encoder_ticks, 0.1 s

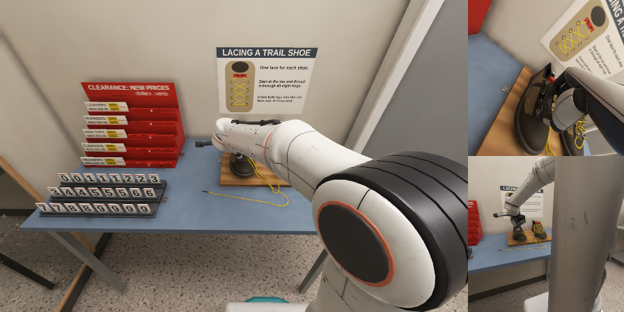R joints -24 4 112 -72 41 61, 665 137 88, 23 -19 -95, 96 -11 26, 0, tips 25 58 155, 27 74 157, 10 64 89, -15 61 79, -31 59 72. Torso joints 309. Base. Camera 27 159 587, 78 1 -63, 2 -100 0
1780,2093,3321,1231,2515,2738,0,25,58,155,27,74,157,10,64,89,-15,61,79,-31,59,72,309,0,0,2048

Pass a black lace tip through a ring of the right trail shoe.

1777,2095,3319,1231,2516,2740,0,27,77,143,30,56,145,10,64,89,-15,62,79,-30,59,73,309,0,0,2048
